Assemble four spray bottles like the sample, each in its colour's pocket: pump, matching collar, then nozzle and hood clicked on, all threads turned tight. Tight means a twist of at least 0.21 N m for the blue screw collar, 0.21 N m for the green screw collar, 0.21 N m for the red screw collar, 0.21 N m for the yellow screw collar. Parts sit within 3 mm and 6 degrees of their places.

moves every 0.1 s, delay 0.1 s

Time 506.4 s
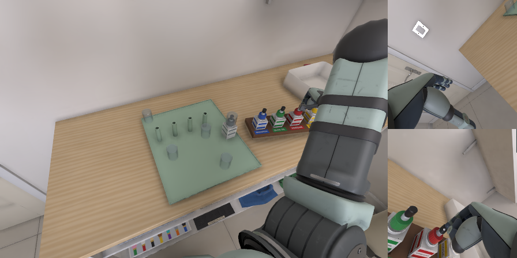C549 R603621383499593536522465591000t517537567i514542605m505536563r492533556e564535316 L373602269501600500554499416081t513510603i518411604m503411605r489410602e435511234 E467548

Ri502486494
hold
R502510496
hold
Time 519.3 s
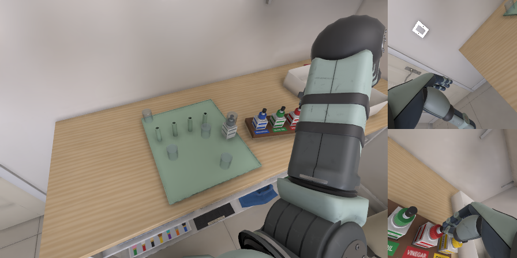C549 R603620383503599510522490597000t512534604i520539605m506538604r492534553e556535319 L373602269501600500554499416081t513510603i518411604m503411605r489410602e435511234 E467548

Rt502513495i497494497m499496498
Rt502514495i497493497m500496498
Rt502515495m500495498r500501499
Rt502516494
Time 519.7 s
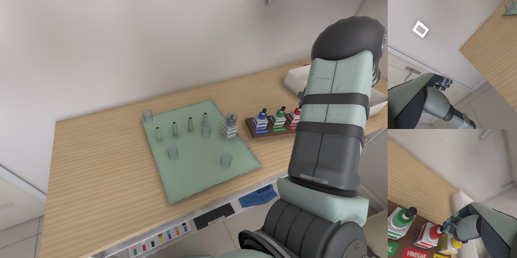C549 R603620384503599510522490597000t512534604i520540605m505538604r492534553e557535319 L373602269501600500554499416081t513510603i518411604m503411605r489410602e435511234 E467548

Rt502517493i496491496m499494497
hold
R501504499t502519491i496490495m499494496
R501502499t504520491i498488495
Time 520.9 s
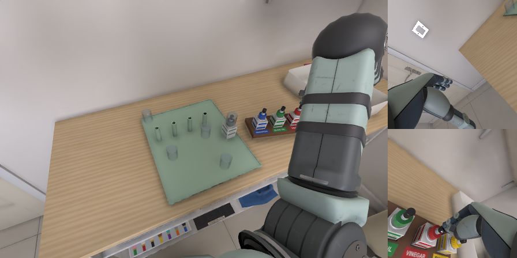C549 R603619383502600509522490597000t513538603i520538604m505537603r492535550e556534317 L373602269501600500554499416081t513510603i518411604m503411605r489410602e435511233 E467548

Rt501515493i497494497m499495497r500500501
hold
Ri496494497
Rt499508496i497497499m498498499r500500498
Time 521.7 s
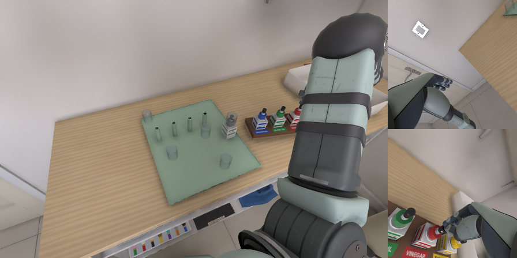C549 R603619383502600509522490597000t513536603i520543606m504542604r492535549e556534317 L373602269501600500554499416081t513510603i518411604m503411605r489410602e435511233 E467548

Ri498511502
hold
hold
hold
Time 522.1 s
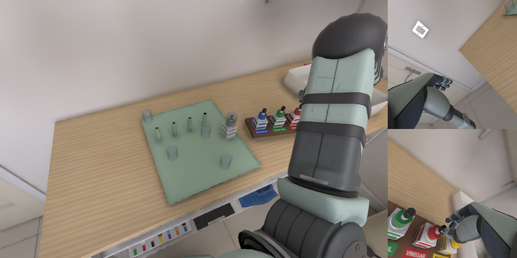C549 R603619383502600509522490597009t512531604i518556608m503549605r492535549e556534317 L373602269501600500554499416081t513510603i518411604m503411605r489410602e435511233 E467548

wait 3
Ri500502500m500498500
Ri500496499
hold
Ri500499500
hold
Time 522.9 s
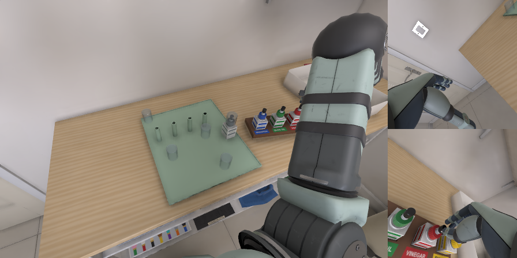C549 R603619383502600509522490597006t512531605i518550607m503547605r492535549e556534317 L373602269501600500554499416081t513510603i518411604m503411605r489410602e435511233 E467548

hold
Ri500500499
hold
Ri500497499
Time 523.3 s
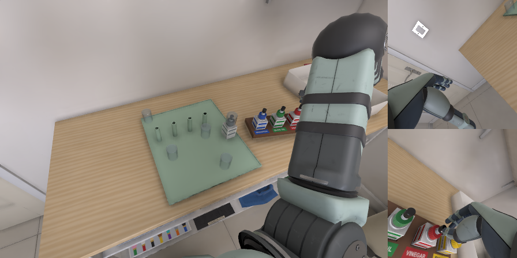C549 R603619383502600509522490597006t512530605i518552607m503547605r492535549e556534317 L373602269501600500554499416081t513510603i518411604m503411605r489410602e435511233 E467548

Ri500495498
hold
Ri500497499
R500499499499500501500
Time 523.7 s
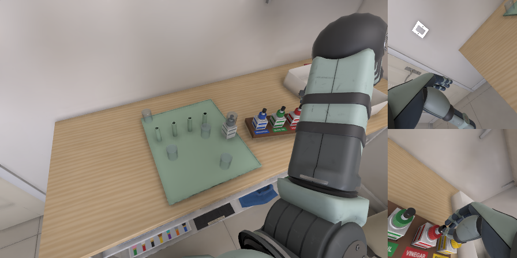C549 R603619383502600509522490597004t512530605i518547605m503547605r492535549e556534317 L373602269501600500554499416081t513510603i518411604m503411605r489410602e435511233 E467548

R500499499495500504500
R499499499492500507500
R499498499494500506500
R500499498
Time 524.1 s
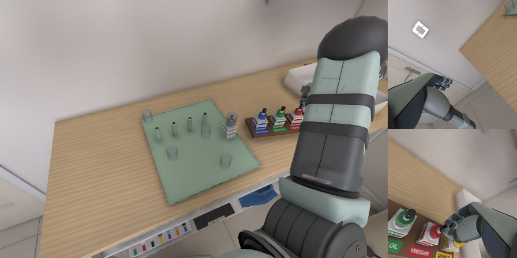C549 R602619383495600502523500597004t512531605i518547606m503547605r492535549e558535317 L373602269501600500553499416081t513510603i518411604m503411605r489410602e435511233 E467548

R500500498
R499502498
hold
hold
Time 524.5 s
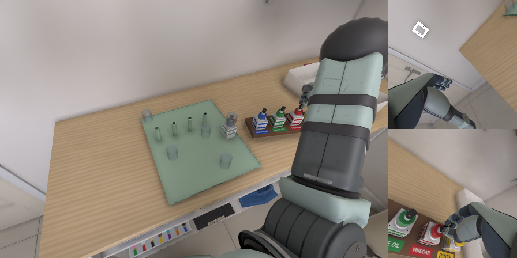C549 R602619383494600501522500597004t512531605i518547606m503546605r492535549e559536317 L373602269501600500554499416081t513510603i518411604m503411605r489410602e435511233 E467548

hold
R500504499
R500506499m499502502
Rm499504503
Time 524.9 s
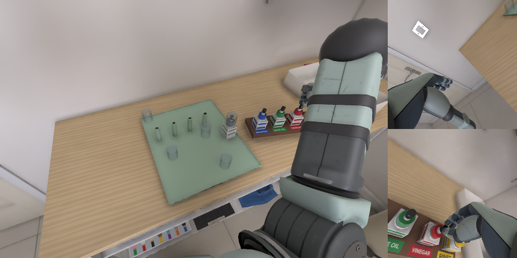C549 R603620383495600501522500597003t512530605i518547606m504545604r492535549e560536317 L373602269501600500554499416081t513510603i518411604m503411605r489410602e435511233 E467548

R500505497t500501500m499506504
Rm500508505
Rm500510506
Rt501501500m501512506
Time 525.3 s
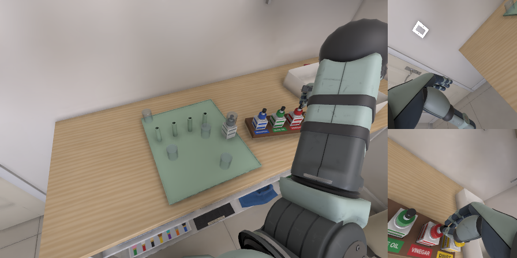C549 R603620383495600502522500597003t512531605i518547606m503546605r492535549e560536318 L373602269501600500554499416081t513510603i518411604m503411605r489410602e435511233 E467548

hold
R498506498t500499500m501510503
R498508498m500508502
R498510498m499506500
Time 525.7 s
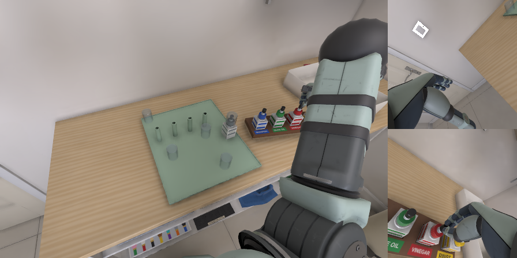C549 R603620383495600502522499597004t512531605i518547606m504549607r492535549e560536318 L373602269501600500554499416081t513510603i518411604m503411605r489410602e435511234 E467548

Rm498503500
Rm498500500
Ri500501500m499497500
Rt500501500i500502500m500495499
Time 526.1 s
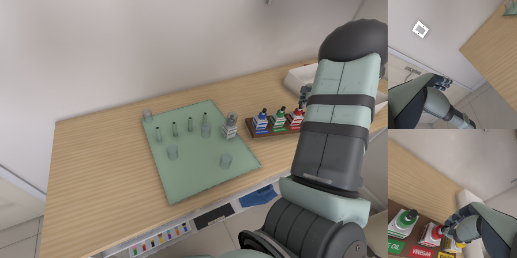C549 R602620383495600502522499597006t512530605i518545605m502551606r492535549e560536318 L373602269501600500553499416081t513510603i518411604m503411605r489410602e435511234 E467548

Ri500503500
R501503497t501502499i500505501m501498499
R501500497t501503499m502496499
R501496498i500506503m503494499
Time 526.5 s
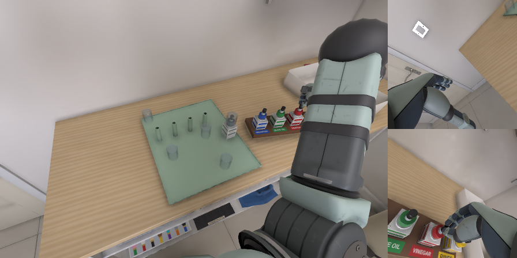C549 R602620383495600502522500597004t512531604i518546604m503549606r492535549e560536318 L373602269501600500554499416081t513510603i518411604m503411605r489410602e435511233 E467548

R501493498i500503502m502493498
R500493498i500498501m501494498
Rt499499500i500496499m499500500
Rm499503501
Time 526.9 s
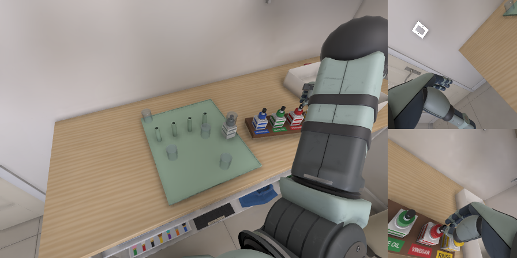C549 R602618382494600501522501597001t513533604i518550607m505542604r492535549e559535316 L373602269501600500553499416081t513510603i518411604m503411605r489410602e435511233 E467548

R500498499i500498498m499504501
R500499500t500498500i502501499m501505500r500499507
R500499501500500499500t500495500i502505499m501507500
R501499503t500492500i502508500m501509500r500500505
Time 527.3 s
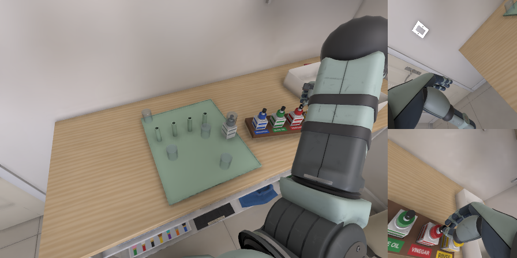C549 R602618383494600501522501597004t512531604i518548605m505547605r492534552e559535316 L373602269501600500554499416081t513510603i518411604m503411605r489410602e435511233 E467548

R501498505500500498500t500490501i501510501m500511501
R501499505500500498500i501508501
R501499504499500498500t501495500i500505500
R501499504499500498500
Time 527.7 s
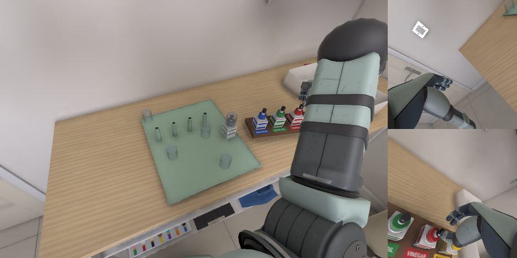C549 R603618385497600500522500597024t512521605i520558606m505558606r492534555e559536317 L373602269501600500553499416081t513510603i518411604m503411605r489410602e435511233 E467548

R501498504500500498500
R501498504500500498500t500499500
hold
hold
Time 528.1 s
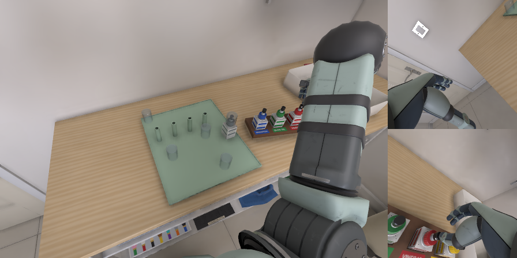C549 R604618387500600499522501597027t513520604i520559605m505559606r492534555e558537318 L373602269501600500554499416081t513510603i518411604m503411605r489410602e435511233 E467548

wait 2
R500502499
R501504499501500500500
R501504499
R500503499
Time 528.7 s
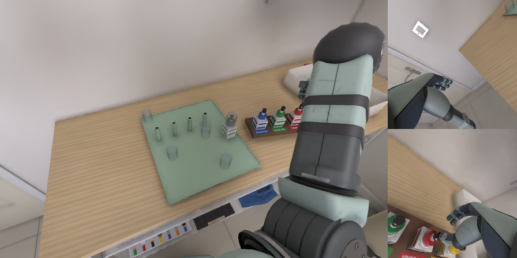C549 R604619387500600500522500597028t513519604i520559605m505559606r492534555e559538319 L373602269501600500554499416081t513510603i518411604m503411605r489410602e435511233 E467548

hold
hold
hold
hold
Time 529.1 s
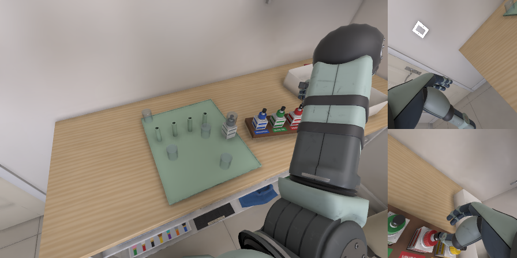C549 R604619388500600500522500597028t513519604i520559605m505559606r492534555e559538319 L373602269501600500554499416081t513510603i518411604m503411605r489410602e435511233 E467548

R500505498t500501500
R500507498
hold
R501507499
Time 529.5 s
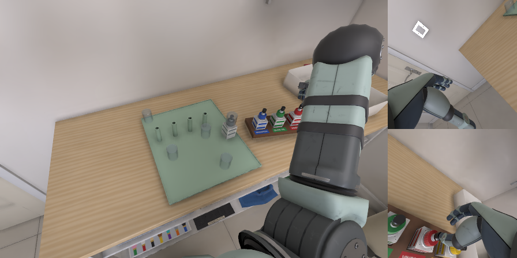C549 R604620388500600500522500597028t512519604i520559605m505559606r492534555e559539320 L373602269501600500553499416081t513510603i518411604m503411605r489410602e435511234 E467548

hold
hold
Rt501502501
R501504499
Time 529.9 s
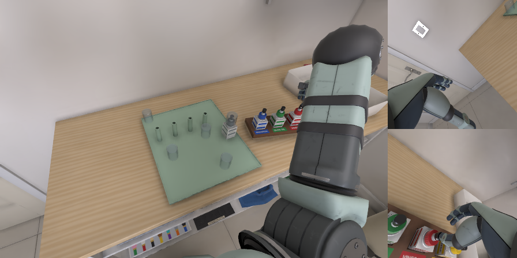C549 R604620388500600500522500598028t512519604i520559605m505559606r492534555e559539320 L373602269501600500553499416081t513510603i518411604m503411605r489410602e435511234 E467548

R501499499e498501501
R501497500e498500501
Re499501501
R500499499
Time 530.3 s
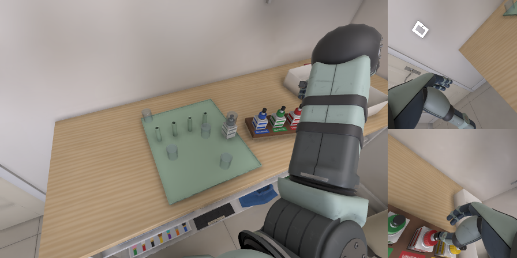C549 R604619388500600499522501597026t513520605i520559605m505559606r492534555e558538319 L373602269501600500554499416081t513510603i518411604m503411605r489410602e435511233 E467548

R500500499
R500501499t500500499
hold
hold
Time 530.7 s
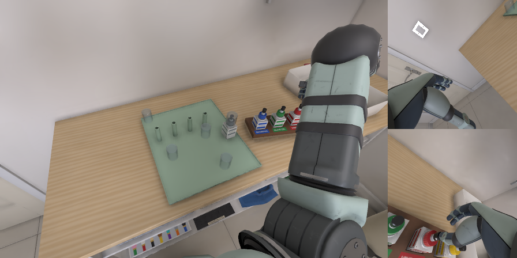C549 R604619388500600500522500597027t513520605i520559605m505559606r492534555e558539320 L373602269501600500554499416081t513510603i518411604m503411605r489410602e435511233 E467548

hold
hold
R500504499
R500507499
R500507498
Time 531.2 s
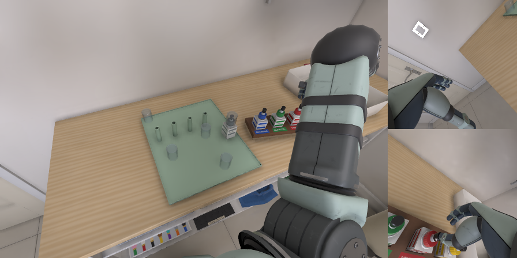C549 R604619388500600500522500597028t513519604i520559605m505559606r492534555e559539320 L373602269501600500553499416081t513510603i518411604m503411605r489410602e435511233 E467548

hold
R501507500
hold
hold
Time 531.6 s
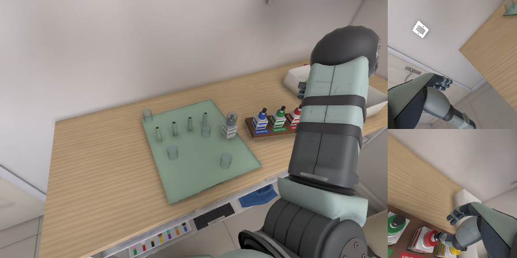C549 R604619388500600500522500597029t512518604i520559605m505559606r492534555e559539321 L373602269501600500553499416081t513510603i518411604m503411605r489410602e435511234 E467548

R501507500t501503501
R501507501
R501507501
Rt501504500
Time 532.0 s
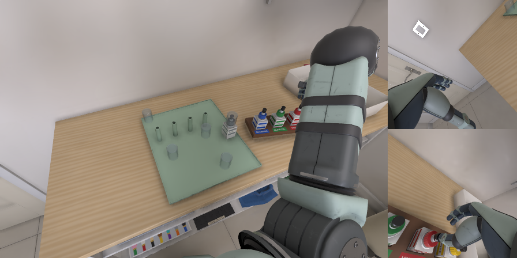C549 R604619389500600500522500597029t512517605i520559605m505559606r492534555e559539321 L373602269501600500554499416081t513510603i518411604m503411605r489410602e435511234 E467548

Rt502505500
Rt502506499
R501507500
R501505499t502506499
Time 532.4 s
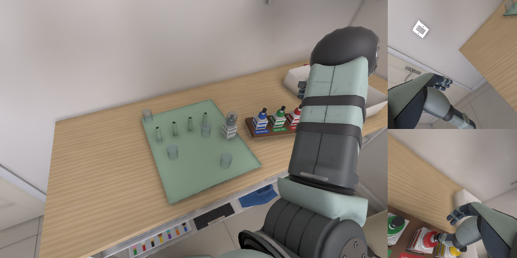C549 R604619389500600500522500597029t512518605i520559605m505559606r492534555e559540321 L373602269501600500554499416081t513510603i518411604m503411605r489410602e435511234 E467548

R501502498t502506499
R501498498
R500495498
R500494498t500501500
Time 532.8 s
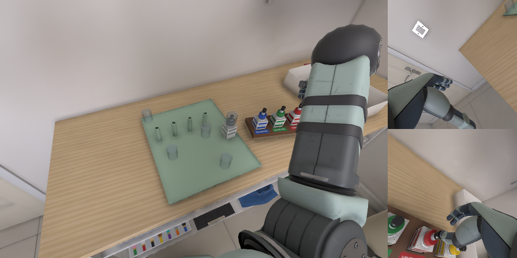C549 R604619388500600499522501597024t514523604i520559605m505559606r492534555e558539319 L373602269501600500553499416081t513510603i518411604m503411605r489410602e435511233 E467548

Rt499497500
Rt499496501
hold
R500499498501500500500
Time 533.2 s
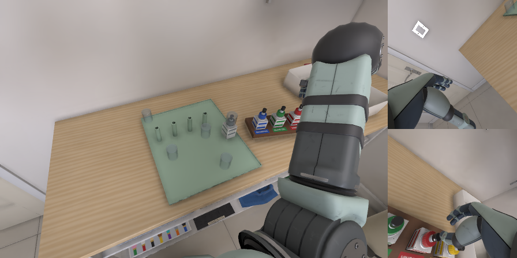C549 R604618388500600500522500597026t513521604i520559605m505559606r492534555e558538319 L373602269501600500554499416081t513510603i518411604m503411605r489410602e435511233 E467548

R499496495506500501500
R499492490511500501500
R499493487514500501500
R499496487515500501500
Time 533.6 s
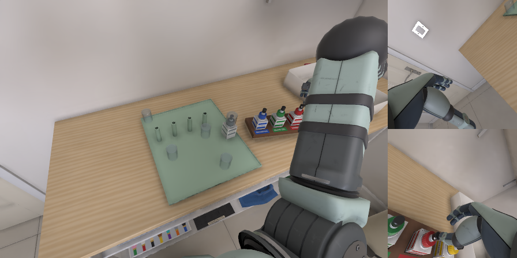C549 R604616386499599511523490597027t513520605i520559605m505559606r492534555e558535317 L373602269501600500553499416081t513510603i518411604m503411605r489410602e435511233 E467548

R499498488515500501500
R499497489513500501500
R499498492508500500500
hold
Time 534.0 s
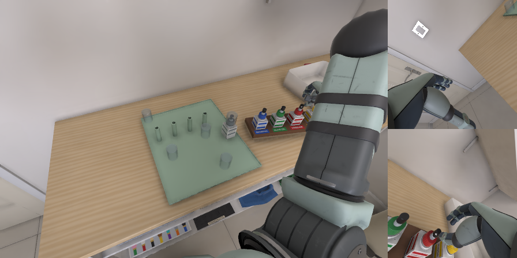C549 R603615382498595531523471593027t513520605i520559605m505559606r492534555e560532314 L373602269501600500554499416081t513510603i518411604m503411605r489410602e435511233 E467548

hold
hold
R500499499
Rt512506500i501509501m500504501r500499501
